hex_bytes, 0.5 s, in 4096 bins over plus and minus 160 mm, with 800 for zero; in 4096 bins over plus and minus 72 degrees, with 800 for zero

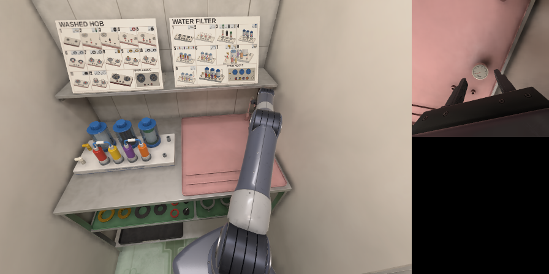R 297 656 733, 0 100 0, 78 0 62, 64. Base. Camera 738, 0 70 71, 100 0 0

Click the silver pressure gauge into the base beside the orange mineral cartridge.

80780390D8008008006BB800800800
